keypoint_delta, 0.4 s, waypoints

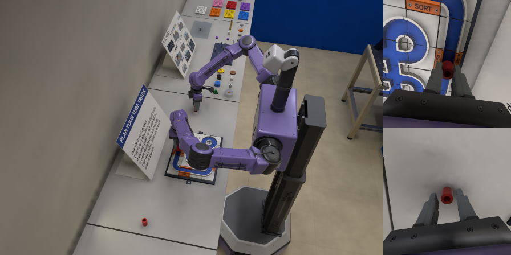R 68 1385 1484, 0 100 0, 19 0 -98, 38. L -25 1362 1148, 0 100 0, -98 0 20, 22. Base. Camera 1425, 2 73 69, 100 -3 0

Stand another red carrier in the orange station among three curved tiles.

R500509500500500500500500500 L501513500521501494477501504 B499500500
